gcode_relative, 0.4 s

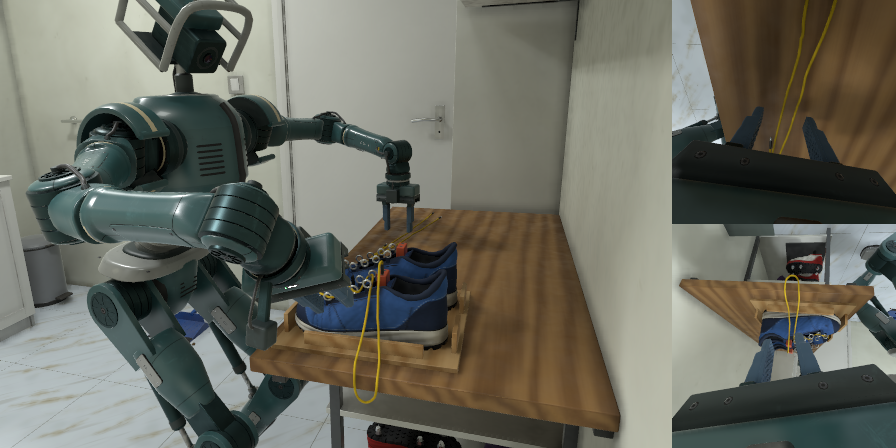R 543 -388 171, 10 74 -67, -94 -14 -30, 30. L 390 404 39, 1 0 -100, 99 -11 1, 56. Base. Camera 795 -931 435, -39 88 -27, 92 40 -3

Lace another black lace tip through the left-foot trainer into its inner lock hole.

T2 G91 G1 X4.4 Y-7.3 Z-13.5 A0.0 B0.0 C-0.5 S38.9
